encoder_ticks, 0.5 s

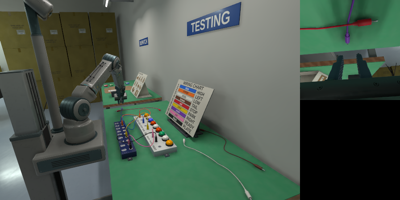R joints -45 53 23 87 20 9 -53, 355 647 74, 3 64 -77, -100 3 -1, 27. Torso joints 486. Base. Camera 195 -852 514, 28 92 -28, 95 -30 -6
1531,2649,2304,3038,2271,2148,1446,27,486,0,0,2048

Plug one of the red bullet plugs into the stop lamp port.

1524,2671,2301,3021,2270,2135,1449,27,486,0,0,2048
